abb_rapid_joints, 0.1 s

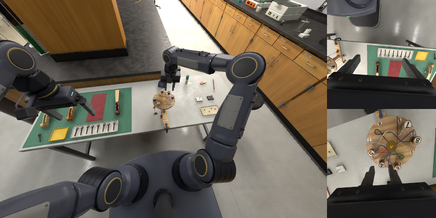R joints 6 42 34 80 -41 76 47, 531 -129 214, 1 1 -100, 18 98 1, 36. L joints -17 -12 -7 102 -21 93 10, 302 281 377, 0 0 -100, 0 100 0, 110. Torso joints 530. Camera 42 -11 731, 55 -9 -83, -16 -99 0
T_ROB_R: MoveAbsJ [6.3,41.7,33.7,79.8,-41.5,76.3,46.9], vmax, fine, tool0;
T_ROB_R: g_MoveTo 35.7;
T_ROB_L: MoveAbsJ [-17.4,-11.9,-7.2,102.4,-21.3,93.0,10.0], vmax, fine, tool0;
T_ROB_L: g_MoveTo 110.0;
Set_torso [529.5];

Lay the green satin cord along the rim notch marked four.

T_ROB_R: MoveAbsJ [6.6,43.3,32.5,81.3,-42.4,73.2,48.0], vmax, fine, tool0;
